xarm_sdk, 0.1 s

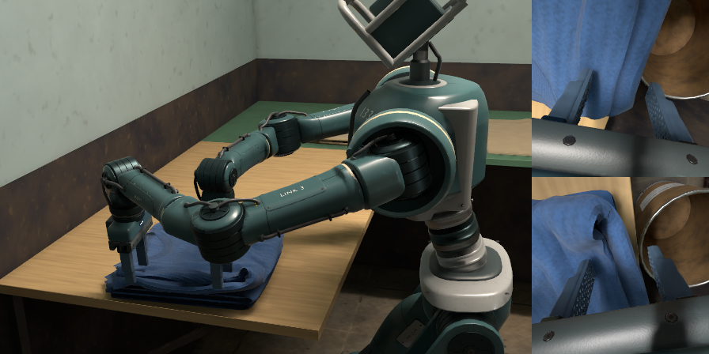R 385 181 883, 1 -4 -100, -1 100 -4, 56. L 568 182 879, 0 -9 -100, -3 100 -9, 56. Base. Camera -3 1293 1489, 24 -91 -33, -97 -25 -3
right.set_servo_cartesian([384.6, 180.5, 883.5, -177.9, 0.4, -179.1])
right.set_gripper_position(434)
left.set_servo_cartesian([567.8, 182.1, 879.1, -174.6, 0.1, -178.3])
left.set_gripper_position(436)
base.move(0.0, 0.0, 0.0)

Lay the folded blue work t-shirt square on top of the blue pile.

right.set_servo_cartesian([384.6, 179.4, 903.5, -178.4, 0.5, -178.6])
left.set_servo_cartesian([567.9, 182.2, 898.1, -174.1, -0.4, -178.3])
base.move(0.0, 0.1, 0.0)
